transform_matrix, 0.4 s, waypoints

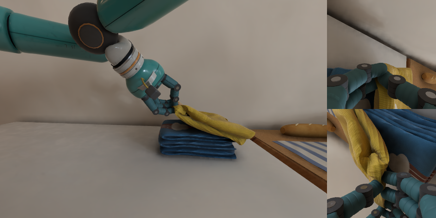R 553 20 935, 61 -53 -59, -6 72 -70, 0, tips 0 -6 143, 12 8 145, -12 6 145. L 679 27 934, 55 -56 -62, 6 -71 70, 0, tips 0 4 143, 12 -1 143, -12 -9 147. Base. Head 6 9. Camera 189 9 979, 98 10 -15, 10 -100 0
right matrix: -0.789 -0.059 0.611 0.553 -0.460 0.715 -0.526 0.020 -0.406 -0.696 -0.592 0.935; gripper: 0.000; thumb: 0.000 -0.006 0.143; index: 0.012 0.008 0.145; middle: -0.012 0.006 0.145
left matrix: 0.836 0.057 0.545 0.679 0.416 -0.714 -0.563 0.027 0.357 0.698 -0.621 0.934; gripper: 0.000; thumb: 0.000 0.004 0.143; index: 0.012 -0.001 0.143; middle: -0.012 -0.009 0.147
base: 0.000 0.000 0.000
head: 0.098 0.149

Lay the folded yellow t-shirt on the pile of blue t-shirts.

right matrix: -0.789 -0.057 0.612 0.551 -0.471 0.695 -0.542 0.038 -0.395 -0.716 -0.575 0.914; thumb: 0.000 0.003 0.139; index: 0.012 -0.001 0.141; middle: -0.012 -0.001 0.142
left matrix: 0.835 0.055 0.547 0.677 0.428 -0.689 -0.585 0.045 0.345 0.723 -0.599 0.913; thumb: 0.000 -0.005 0.139; index: 0.012 0.002 0.142; middle: -0.012 0.003 0.141
